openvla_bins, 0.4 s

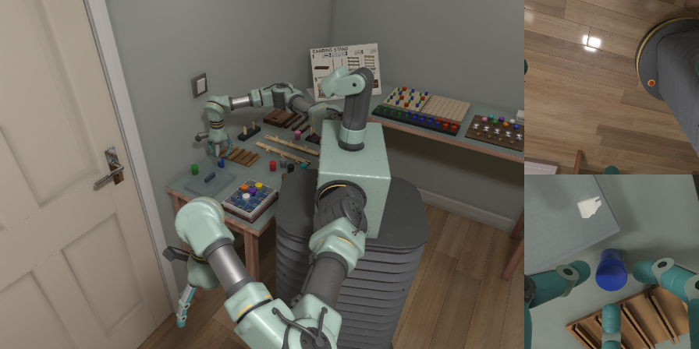R -186 -83 1637, 2 80 60, 3 -60 80, 42, tips 0 -29 147, 25 14 146, -25 14 146. L -106 273 810, 2 80 60, -18 -59 79, 142, tips 0 82 147, 71 -41 147, -71 -41 147. Base. Camera 966, -2 -80 -60

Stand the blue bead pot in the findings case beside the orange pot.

128 134 132 128 128 128 75 128 128 128 128 128 128 128 128 128 128 128 128 128 128 128 255 128 128 128 128 128 128 128 128 128 128 128 128
